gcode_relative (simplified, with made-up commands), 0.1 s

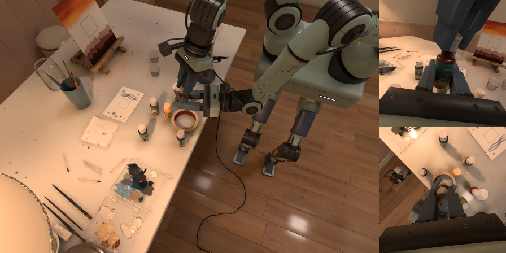R 306 -367 194, 24 -17 -96, -54 -84 1, 22. L 312 -379 132, 35 -94 0, -94 -35 0, 30. Camera 708 -182 713, -47 -20 -86, -39 92 0

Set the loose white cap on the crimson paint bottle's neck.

T1 G91 G1 X0.4 Y-0.4 Z-1.0 A1.8 B3.2 C0.0 S15.3
T2 G91 G1 X0.0 Y0.0 Z0.0 A0.0 B0.0 C0.0 S24.0
